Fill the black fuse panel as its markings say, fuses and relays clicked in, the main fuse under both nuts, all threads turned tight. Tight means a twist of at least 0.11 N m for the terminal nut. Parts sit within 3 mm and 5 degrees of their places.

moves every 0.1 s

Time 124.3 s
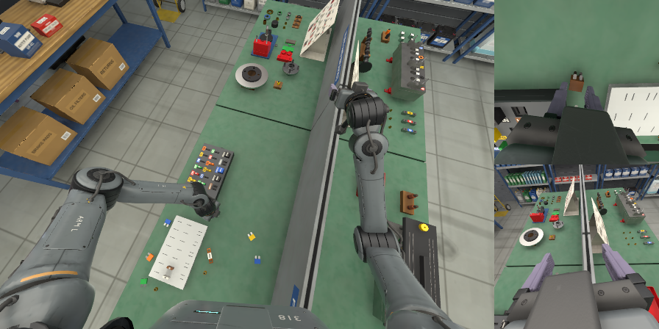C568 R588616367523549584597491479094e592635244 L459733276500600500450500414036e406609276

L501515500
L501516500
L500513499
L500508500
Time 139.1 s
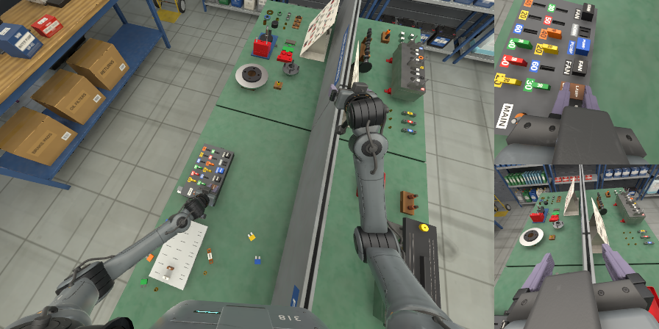C568 R587617367523549584597491479094e592635244 L458728308521575562595500469027e395638217

L500505498
L500500499
L500499499
hold
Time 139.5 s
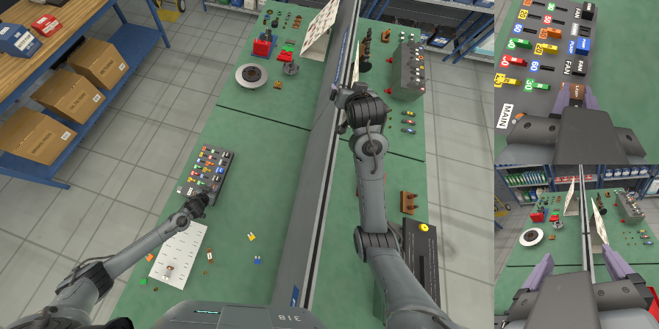C568 R588616367523549584597491479094e592635244 L457727308520576561595500469027e395638218

hold
L500499499499500500510
hold
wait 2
L500499499
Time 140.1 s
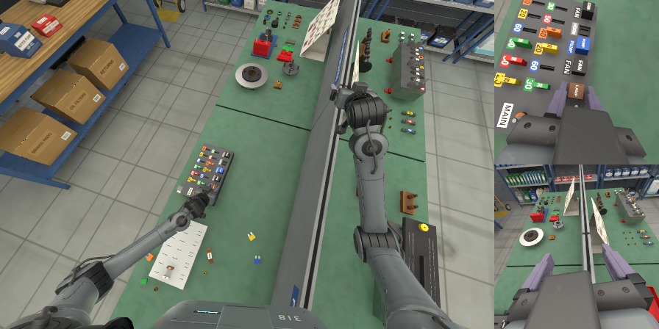C568 R587616367523549584597491479094e592635244 L457727308520577561595500469037e394638218

hold
L500497500
L500492500
L500485500
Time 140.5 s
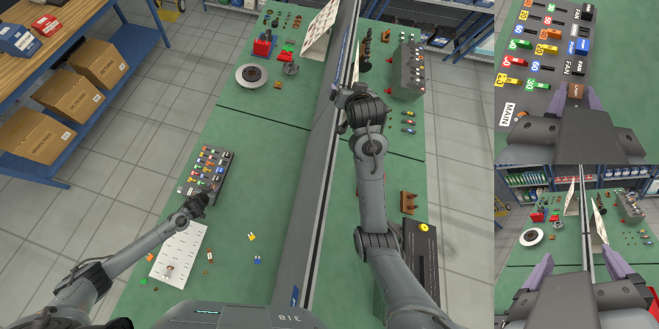C568 R588616367523549584597491479094e592635244 L458726308520577561595500469037e394637217

L501477500
L503479496499499500500
L509491488496496499500
L519502477491492497500
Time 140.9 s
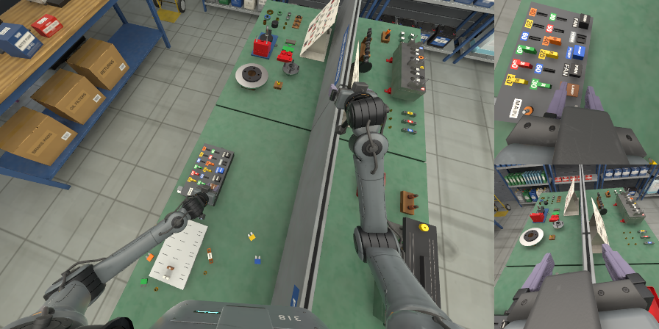C568 R587616367523549584597491479094e592635244 L459718306519579559596498471037e391636215

L530507465487488495500e517511489
L535510456484484495500
L538511452483483495500
L540511451482482496500
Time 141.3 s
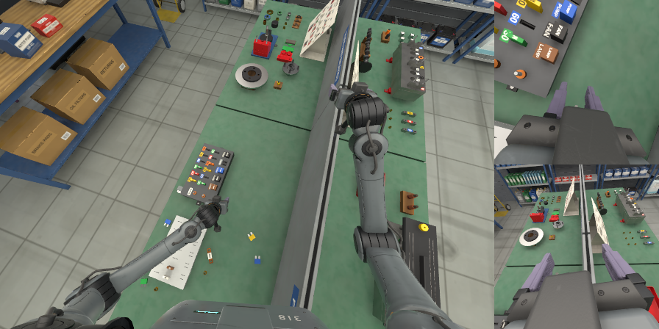C568 R588616367523549584597491479094e592635244 L474722288514589544599487495037e401642209

L539510451482481497500
L539510451483480498500
L539510450484480500500
L539510451484480501500
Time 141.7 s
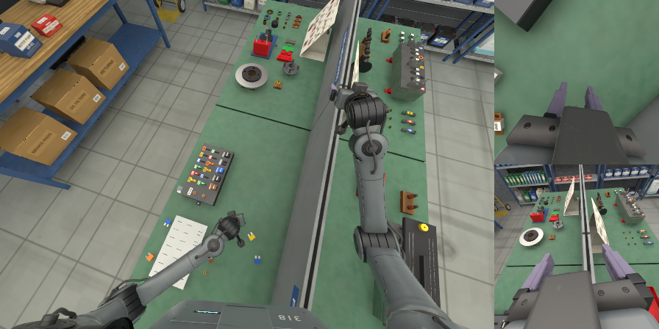C568 R588616367523549584597491479094e592635244 L491727266507597522595487528037e418648202

L538509452485480502500
L534509457487482502500
L527509466489486502500
L518511477492491502500
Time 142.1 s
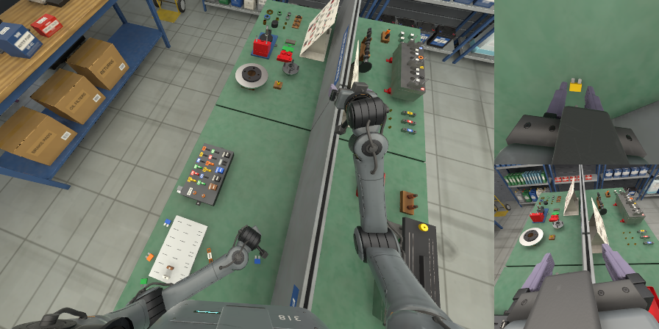C568 R588616367523549584597491479094e592635244 L506731248501600503584497554037e434650200

L508513489
L502512497499498500500e505500500
L500508500e501500501
Le501500500
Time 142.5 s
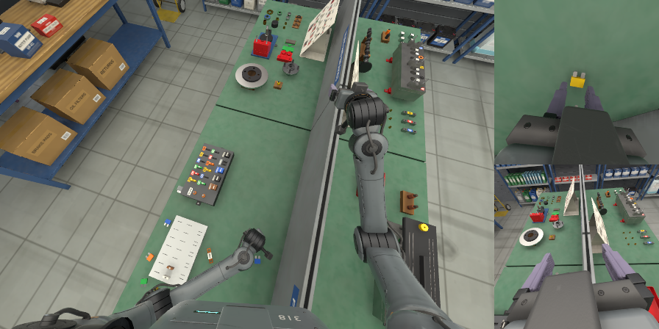C568 R587616367523549584597491479094e592635244 L508735245500600500581500558037e438650199

L500501500
hold
hold
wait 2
L500501501
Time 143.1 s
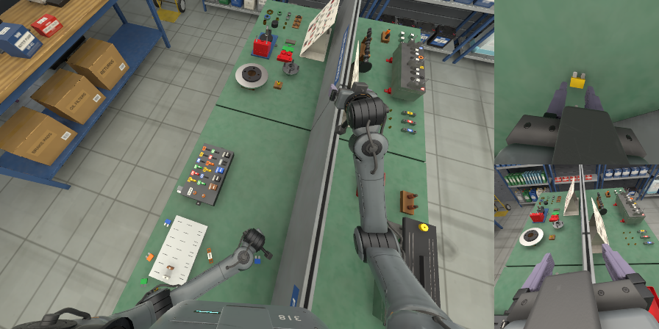C568 R588616367523549584597491479094e592635244 L508736245500600500582500558037e438650199

L499503502
L499508503500501500500
L499512502
L500513501
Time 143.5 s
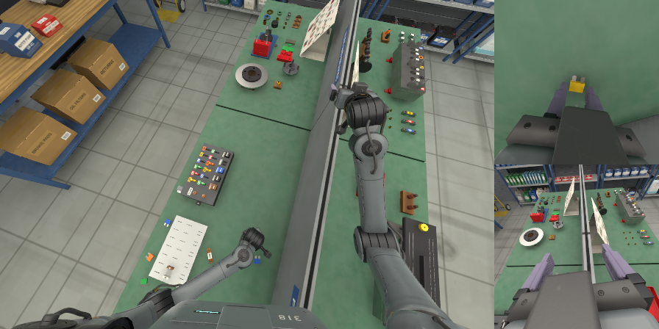C568 R587616367523549584597491479094e592635244 L508739246500600500582500557037e440650199

L500511500
L500507500
L500504500
hold
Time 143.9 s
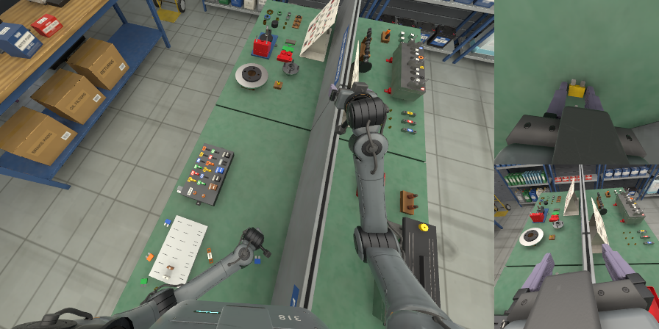C568 R587616367523549584597491479094e592635244 L508742246500600500582500557037e442650199

hold
hold
L500500500500500500463
hold
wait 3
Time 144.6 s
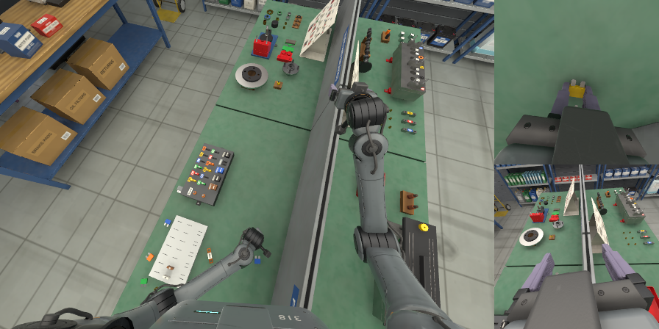C568 R588616367523549584597491479094e592635244 L508743246500600500582500557028e442650199

hold
L500497500
L500491500
L500483500
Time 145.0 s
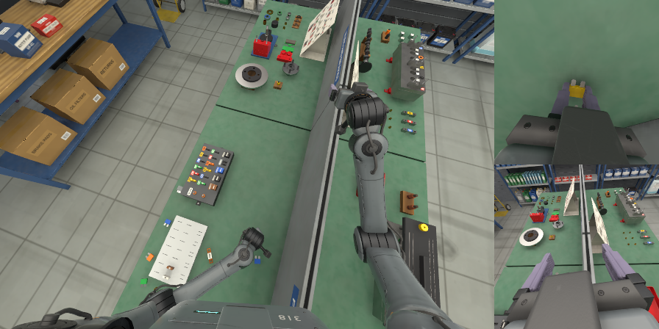C568 R588616367523549584597491479094e592635244 L508740246500600500582500557028e441650199

L500476500
L499479501500505500500
L498489503500513500500
L496497506500523501500
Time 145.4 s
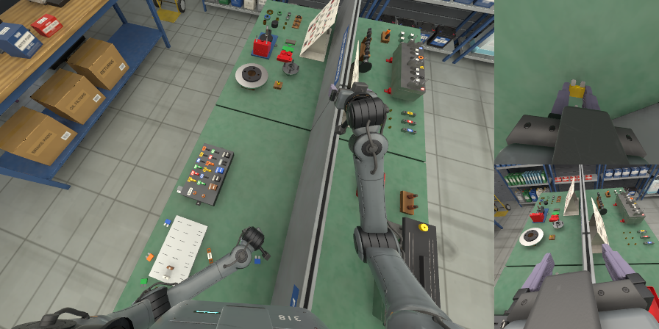C568 R587616367523549584597491479094e592635244 L507733247500600500589500545028e436650200

L494500509500534500500
L493501511500542500500
L492502511500545500500
L493502512499546500500
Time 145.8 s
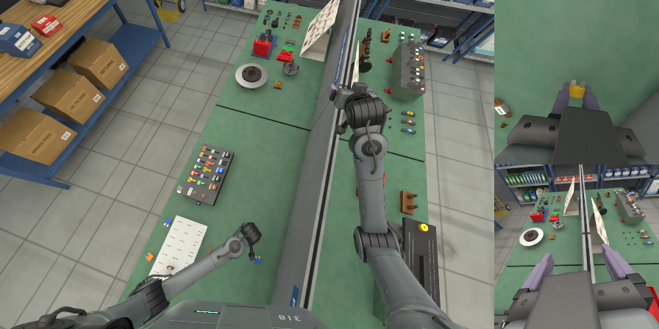C568 R588616367523549584597491479094e592635244 L504733251500600500599500483028e432650205

L493501512499545500500
L493501511500545500500
L492501511500544500500
L492504510499539500500
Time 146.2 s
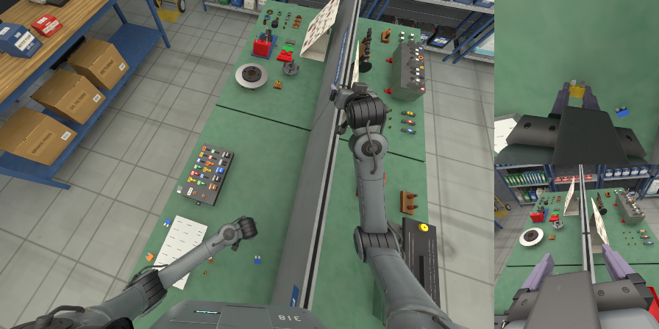C568 R587616367523549584597491479094e592635244 L501734256500600500566500425028e429650211

L495509508499530500500
L498514504500519500500
L499518502500509500500
L499517501
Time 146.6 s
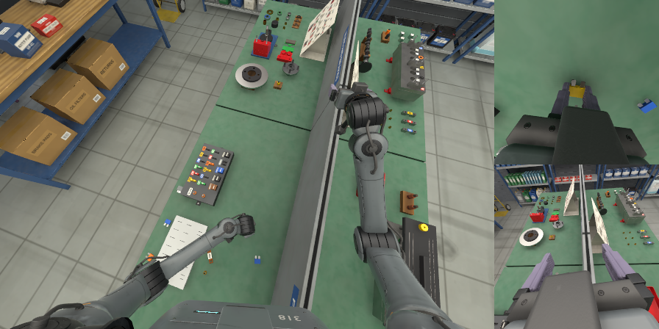C568 R588616367523549584597491479094e592635244 L500740258499600500545500411028e429650217

L500511500
L501505500
hold
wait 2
L499500500500500500510
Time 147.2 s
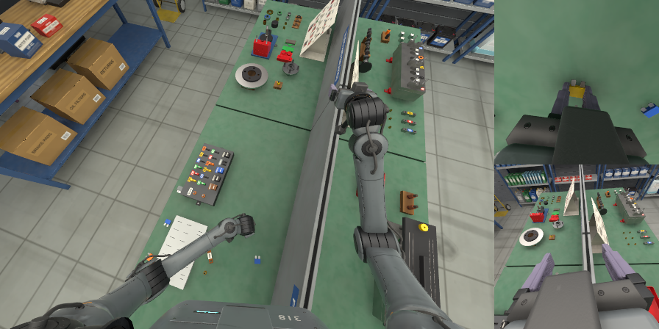C568 R588616367523549584597491479094e592635244 L500742258500600500546500411028e429650218

L500500500500500500509
L500500500
hold
L500497500
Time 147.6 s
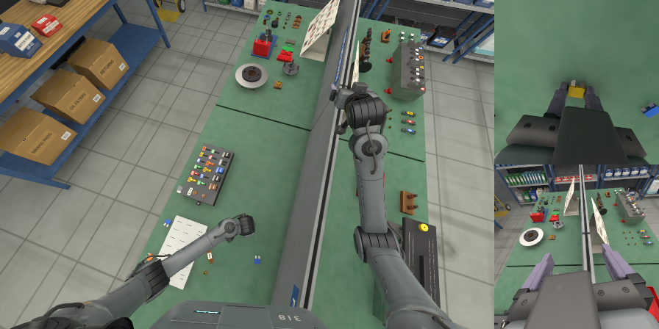C568 R588616367523549584597491479094e592635244 L500742258500600500546500411037e429650218

L500492500
L500485500
L500477500
L500478500501504499500
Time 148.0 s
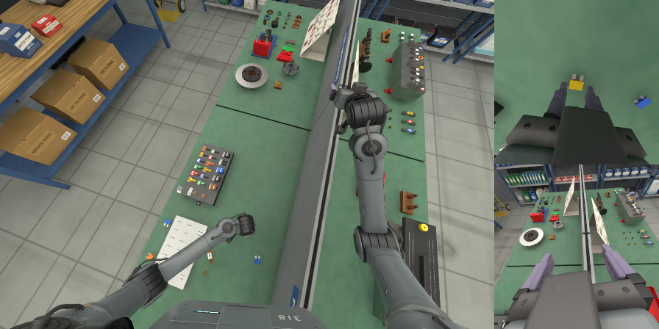C568 R587616367523549584597491479094e592635244 L500735258500600500545500411037e428650215

L500487500502510498500
L499495500503519496500
L500498500505529493500
L500499501508536492500e468490529
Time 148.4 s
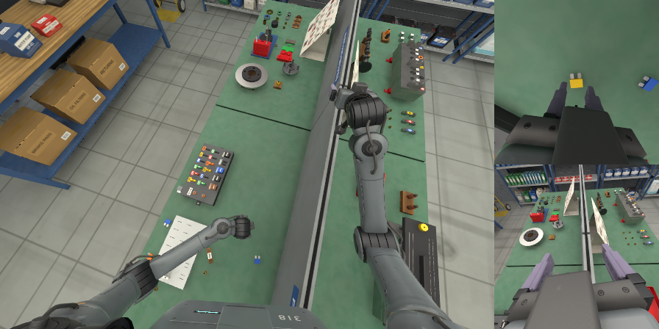C568 R587616367523549584597491479094e592635244 L500732258509599505512504401037e421649218

L499499500510540492500
L499498500512541492500
L500498500513541493500
L500498500515540494500
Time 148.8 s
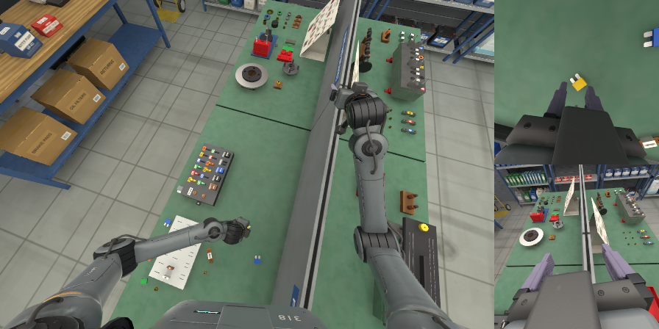C568 R587616367523549584597491479094e592635244 L500731258525596513453524415037e408642233

L501497500517540494500
L499497499519539495500
L499497500521538496500
L500497500523537498500
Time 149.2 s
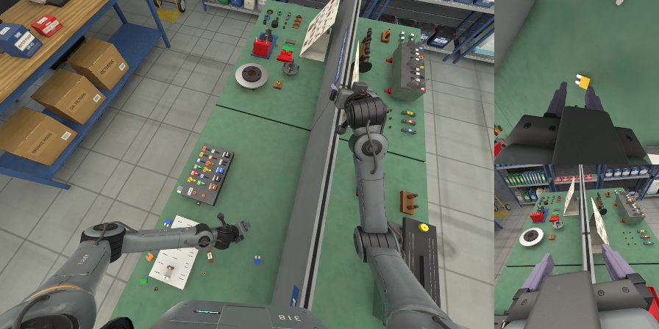C568 R587616367523549584597491479094e592635244 L500730258542588522419547465037e400634244

L501497500524537498500
L500497500526536499500
L499497500528534500500
L500497499529533500500
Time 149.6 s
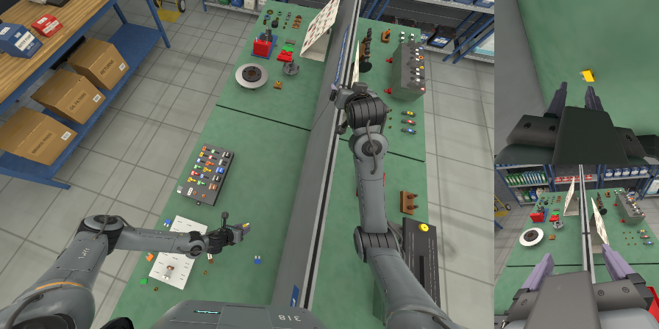C568 R588616367523549584597491479094e592635244 L500729258556578529418548530037e399630249

L500496500530532501500
L499496501531530502500
L499497499532528503500e501503497
L499498499529524502500
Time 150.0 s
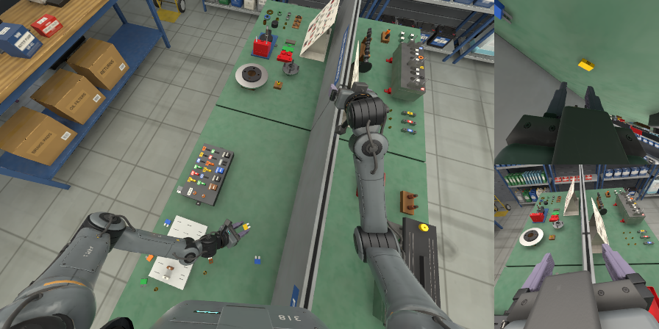C568 R588616367523549584597491479094e592635244 L499727258568565535442519579037e400630251

L499501499524518502500e500506490
L500504501517512502500e500507487
L500510499508506501500
L500511500
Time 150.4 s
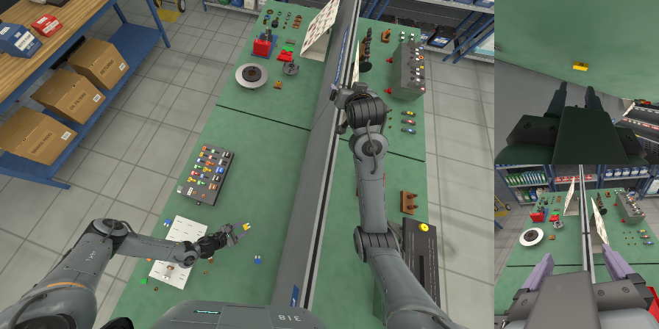C568 R587616367523549584597491479094e592635244 L499729258572559537454500589037e400633247

L500507501
L500504500
hold
hold
hold
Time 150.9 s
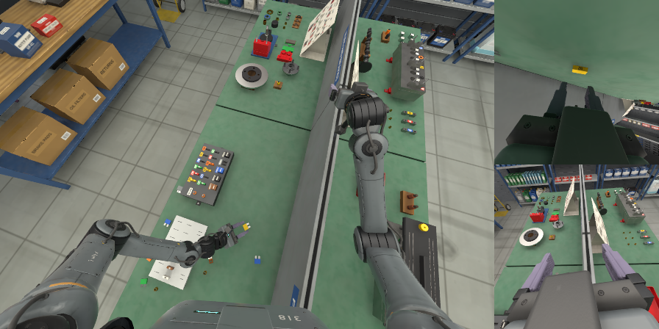C568 R588616367523549584597491479094e592635244 L499731258572559537454500589037e402634246

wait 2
L500502500
L500505500
L500511500
L500516500
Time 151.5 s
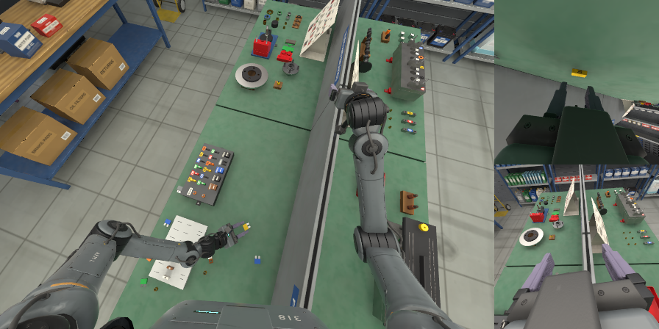C568 R587616367523549584597491479094e592635244 L499734258572559537454500589037e403635245

L500516500
L500513500
L500509500
L500505500
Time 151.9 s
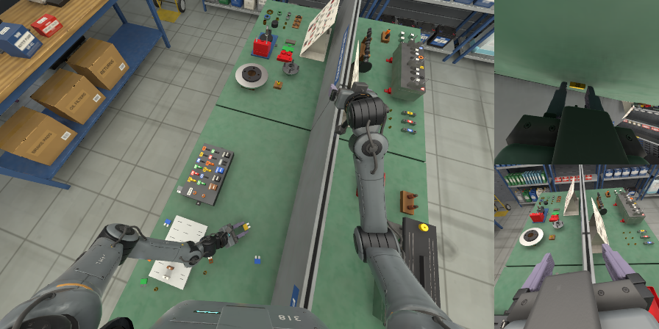C568 R588616367523549584597491479094e592635244 L499740258572559537454500589037e407638243

hold
hold
L500501500500500501463
hold
L500501500500500500500
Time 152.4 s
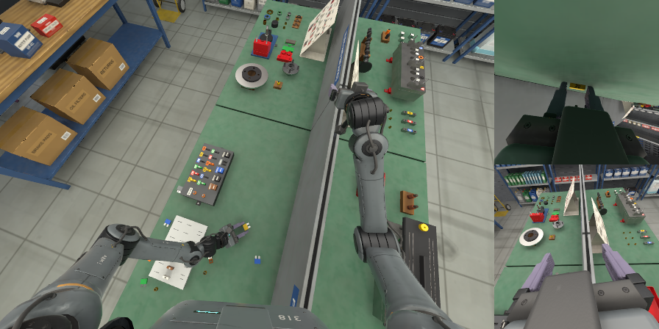C568 R587616367523549584597491479094e592635244 L499740258572559537454500589037e407638243

hold
hold
hold
L500499501
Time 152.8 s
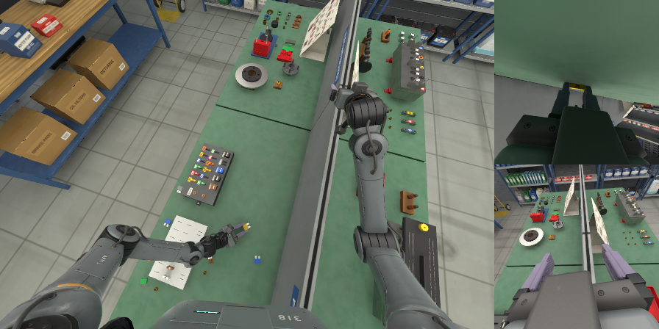C568 R587616367523549584597491479094e592635244 L499740258572558537454500589028e407638243

L500495501
L500484500
L499469500
L499457501
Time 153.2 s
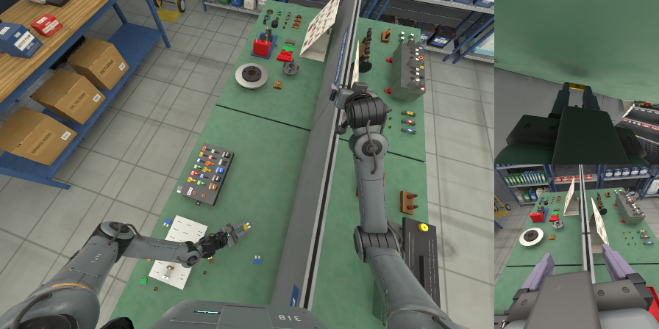C568 R588616367523549584597491479094e592635244 L499733258572559537454500589028e402634245

L499451501499499500500
L498457505495496498500
L493471513490490496500e482482507
L487485523483483494500
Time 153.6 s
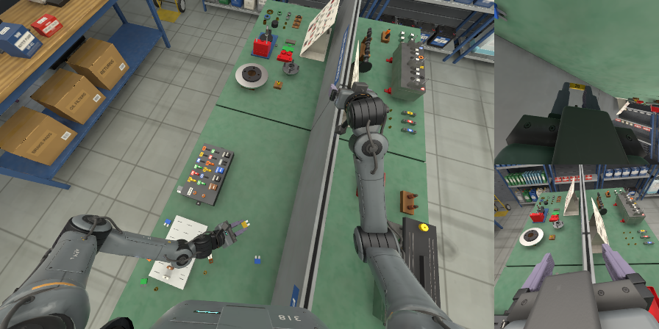C568 R587616367523549584597491479094e592635244 L497715261570560538448508585028e392625249

L482495531476476492500
L478500536473471490500
L477501539472469489500
L476501540472468488500
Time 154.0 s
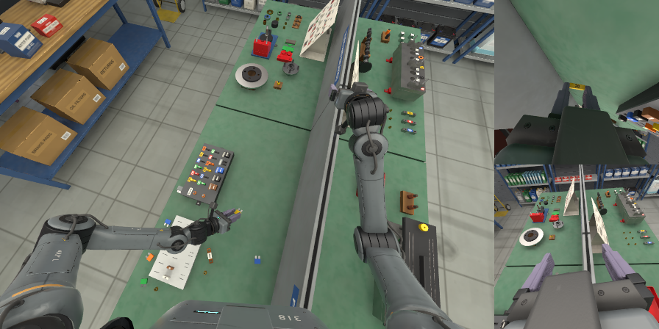C568 R588617367523549584597491479094e592635244 L488714276563566541424544547028e385620248

L476501540473466488500
L476501539474465488500
L477501539475465487500e495494501
L476501539476465486500e496495502
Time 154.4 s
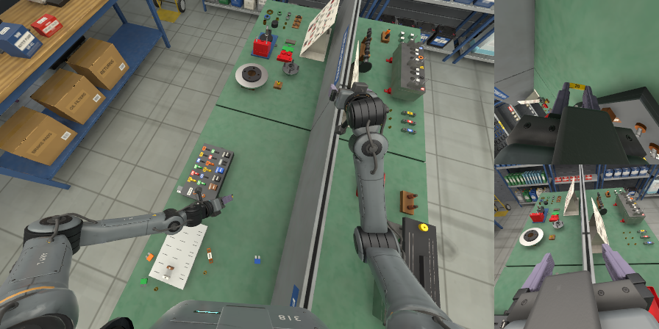C568 R588617367523549584597491479094e592635244 L478714293554571544427566484028e382617248

L476501539478464486500e498497501
L476501538479463486500
L476501539479463486500
L476501539480463485500
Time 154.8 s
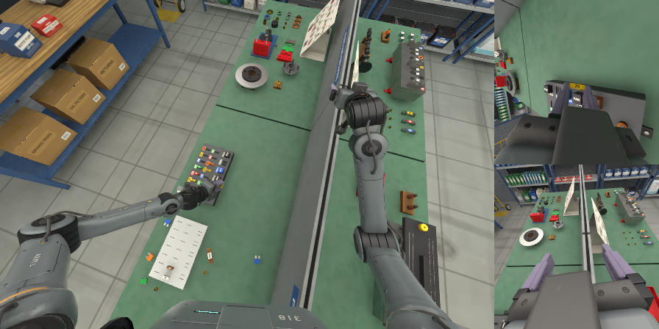C568 R587616367523549584597491479094e592635244 L467715310545576548466564431028e382616248

L477500539482462484500
L477500539484461484500
L477500539485461484500
L476500539486461484500
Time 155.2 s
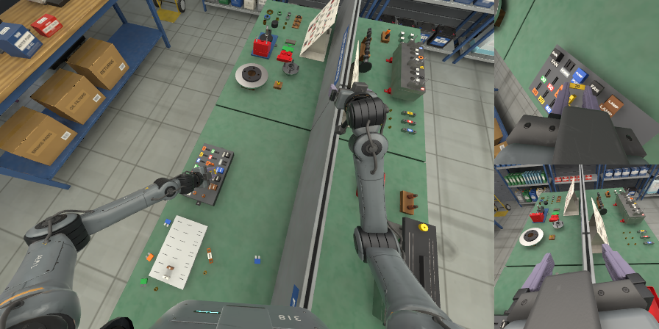C568 R588616367523549584597491479094e592635244 L456715328534579552527544415028e384619249

L476500539487461483500e512507507
L476500539488461483500
L477499539489461483500
L480503533491465484500
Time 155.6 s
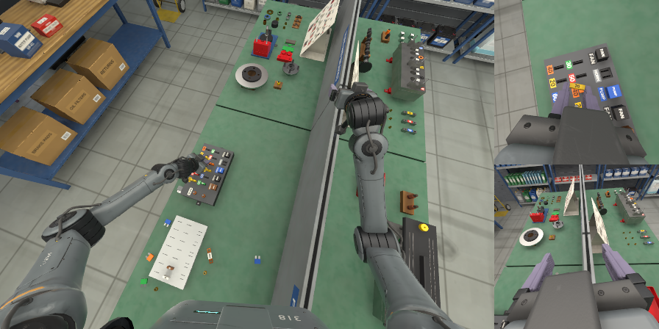C568 R587616367523549584597491479094e592635244 L446715345524581554580516442028e391623252

L483509526494472487500
L488514518497481492500
L494517510499491496500
L499515503500497499500
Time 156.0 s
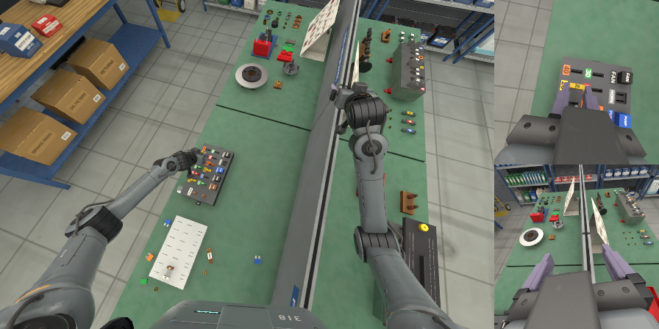C568 R588616367523549584597491479094e592635244 L440721353519581555595500468028e399627254

L500509501500499500500
L500505500
hold
L500500500
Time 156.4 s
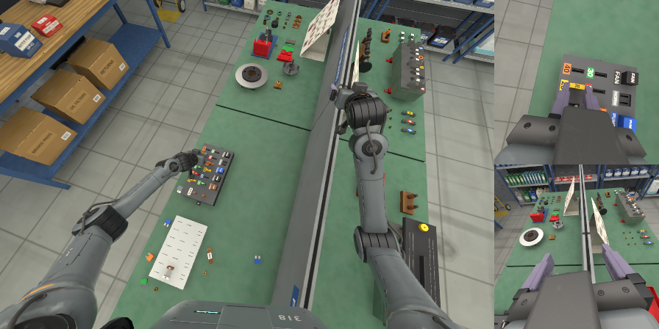C568 R588616367523549584597491479094e592635244 L440723353518581555595500469028e401628255

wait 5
L500501500
L499503500
L500506500
L500509499
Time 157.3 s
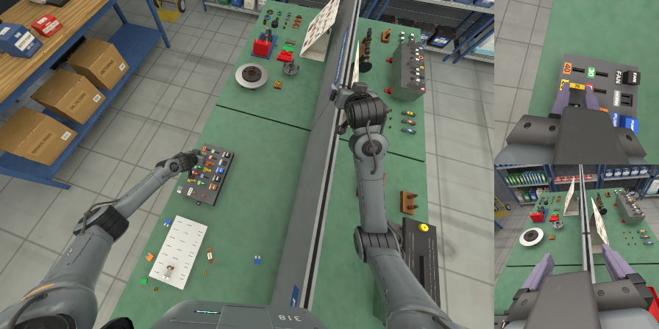C568 R587616367523549584597491479094e592635244 L440725353518581555595500469028e402628255

L500510498
L499510498
L499511496
L499512494
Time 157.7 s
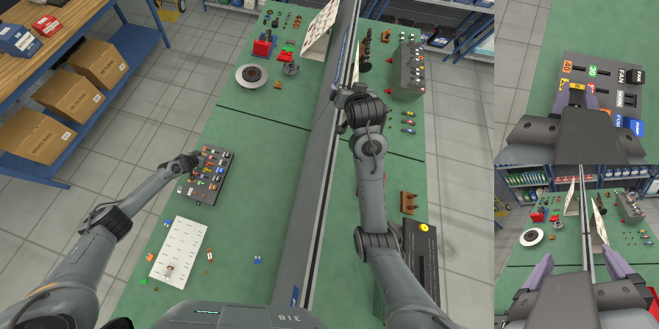C568 R587616367523549584597491479094e592635244 L440727353519581556595500469028e404629255

L499515493
L499517493
L499517493
L499515493
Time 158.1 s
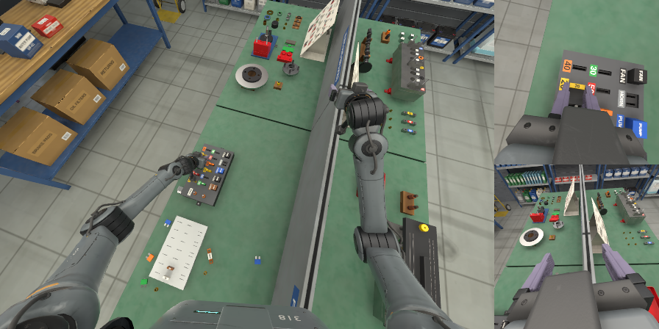C568 R587617367523549584597491479094e592635244 L440729353519580558595500469028e405630254

L499513493
L499511494
L500505496
L500500499
L500499500
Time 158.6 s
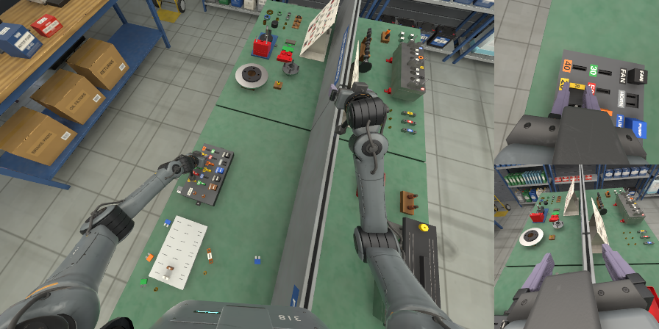C568 R588616367523549584597491479094e592635244 L440728353518581556595500469028e404630255

hold
hold
L500499500500500500510
L500499500500500500509
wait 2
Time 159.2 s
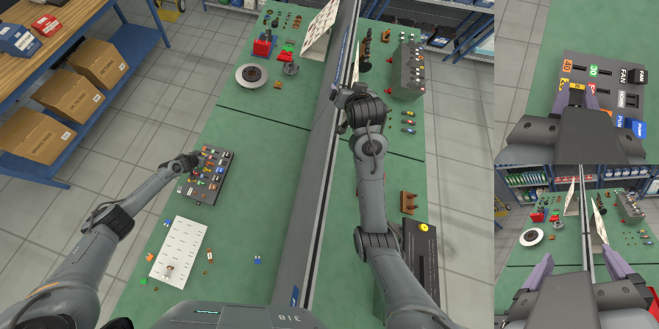C568 R587616367523549584597491479094e592635244 L440728354518581555595500469028e405629256

hold
hold
L500500499
L500495499
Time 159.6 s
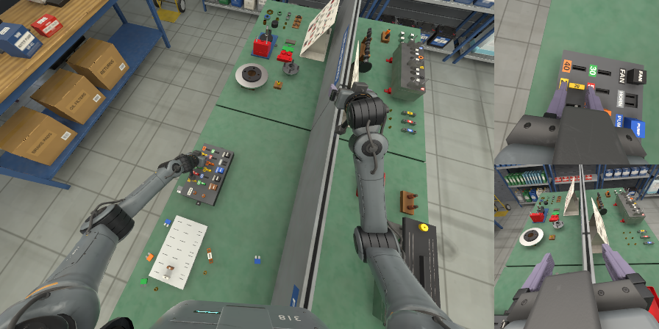C568 R588616367523549584597491479094e592635244 L440728353518581555595500469037e405629256

L499488499e488494499
L499480500
L499475498
L496484489498497498500
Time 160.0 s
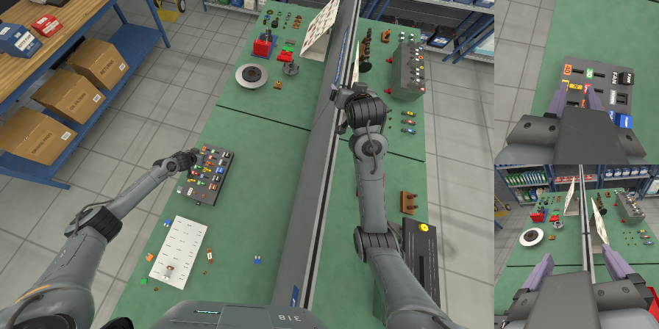C568 R588616367523549584597491479094e592635244 L440719352518581555595500469037e398627254

L490496477496494497500
L483503463493491496500
L477506450491488495500
L474506444490486494500e470492466
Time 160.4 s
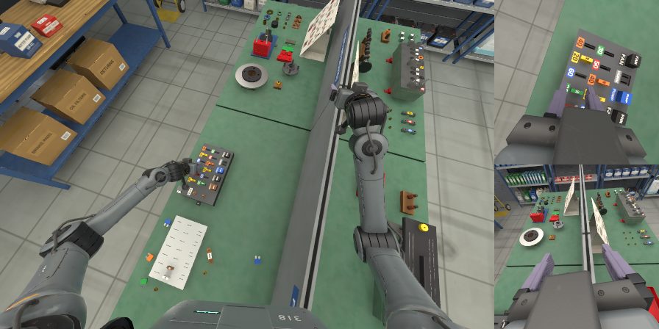C568 R587616367523549584597491479094e592635244 L432720334515586548598491485037e388626243

L474506441490485494500e471489467
L474506442490485495500e473487468
L474507441489485495500
L474506441490484495500
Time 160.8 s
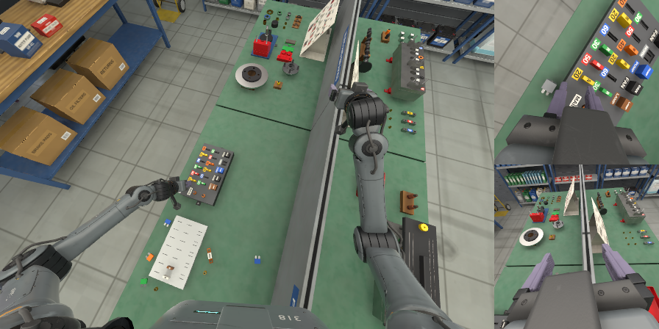C568 R588616367523549584597491479094e592635244 L420723308512592538598482511037e376620229

L473506441490484496500
L474507440490484497500
L474506441490484497500
L474506441491484498500e483476482
